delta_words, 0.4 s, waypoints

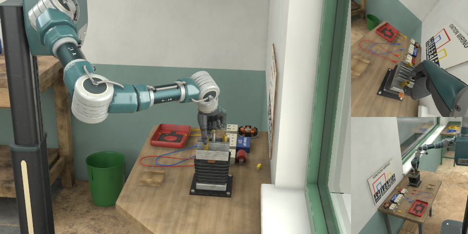R 98 645 1507, 0 100 -1, 32 1 95, 9, tips 15 30 124, 15 64 125, 7 43 69, -10 40 63, -22 40 57. Base. Camera 829, 0 36 93, 100 0 0

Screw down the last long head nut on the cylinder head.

R away 2 ccw 47 close 1t500501500i499499500m500500503r500500503l501500502 B500500500
